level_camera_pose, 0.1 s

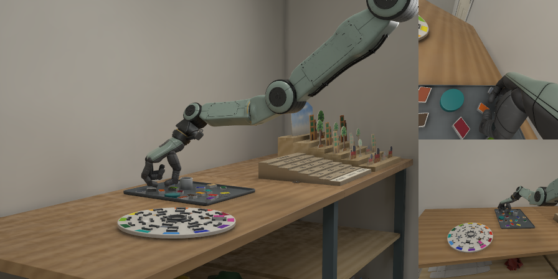R -158 341 1926, 0 100 -1, -98 0 -21, 8, tips 22 37 129, 23 76 131, 8 52 90, -14 49 79. Base. Camera 364, 0 10 100, 100 0 0
R461585732500600499402500479008t500500500i500500500m500500500r500500500 B500500500

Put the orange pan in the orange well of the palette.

R460585731500600500402500479008i500501500r500500499
